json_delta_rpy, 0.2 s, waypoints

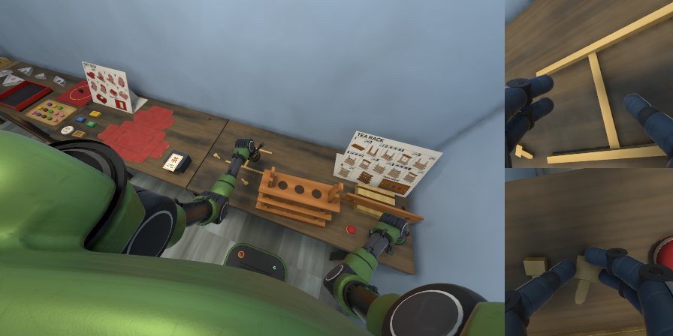R 415 -518 809, 0 2 -100, 9 100 2, 13, tips 0 -20 145, 12 5 145, -12 15 146. L 684 230 867, 62 26 -74, -30 -79 -54, 63, tips 0 41 145, 12 -40 147, -12 -40 147. Base. Camera 97 22 1720, 48 17 -86, 33 -94 0

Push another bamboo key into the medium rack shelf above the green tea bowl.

{"right": {"position": {"x": 0.3, "y": 0.0, "z": 0.0}, "grip": 0.00, "thumb": {"thumb_x": 0.0, "thumb_y": 3.4, "thumb_z": -0.8}, "index": {"index_x": 0.0, "index_y": -1.2, "index_z": 0.0}, "middle": {"middle_x": 0.0, "middle_y": -5.9, "middle_z": -2.0}}, "left": {"position": {"x": 0.4, "y": -0.2, "z": -0.1}, "thumb": {"thumb_x": 0.0, "thumb_y": 0.1, "thumb_z": 0.0}, "index": {"index_x": 0.0, "index_y": -0.7, "index_z": 0.0}, "middle": {"middle_x": 0.0, "middle_y": -0.3, "middle_z": 0.0}}}
